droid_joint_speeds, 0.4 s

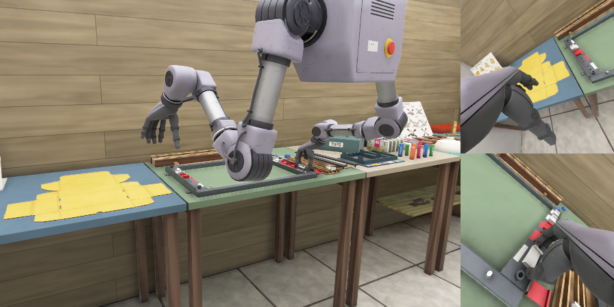R joints -8 31 90 28 -45 9, 442 -465 40, 2 5 -100, 99 -11 1, 40, tips 15 17 124, 23 74 125, 5 71 124, -12 43 55, -28 40 51. L joints 1 11 133 9 -96 8, 430 299 255, 0 0 -100, -100 0 0, 96, tips 15 12 123, 26 -105 124, 5 -106 125, -16 -106 122, -40 -102 103. Torso joints 731. Base. Camera -495 871 462, 72 -66 -22, -67 -74 0

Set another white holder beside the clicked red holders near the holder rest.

[0.00, 0.03, 0.01, 0.01, 0.00, 0.01, 0.56, -0.013, -0.089, 0.026, 0.004, 0.046, 0.010, 0.000, 0.040, 0.012, 0.000, 0.000, 0.000, 0.000, 0.000, 0.000, 0.00, -0.01, 0.00, -0.01, 0.00, -0.01, 0.00, 0.000, 0.000, 0.000, 0.000, 0.000, 0.000, 0.000, 0.000, 0.000, 0.000, 0.000, 0.000, 0.000, 0.000, 0.000, 0.000, 0.000, 0.000, 0.000]
